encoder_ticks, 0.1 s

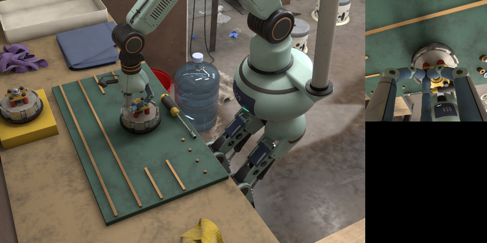R joints -4 24 99 -1 48 137, 480 35 104, -1 0 -100, -68 -73 0, 5, tips 0 -11 133, 10 4 133, -9 6 133. Torso joints 228. Base. Camera 785 989 940, -33 -67 -67, -90 44 0
2004,2318,3176,2040,2592,3607,5,0,-11,133,10,4,133,-9,6,133,228,0,0,2048

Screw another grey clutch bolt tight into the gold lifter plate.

2005,2319,3175,2039,2592,3522,10,0,-14,133,13,6,133,-12,8,133,228,0,0,2048
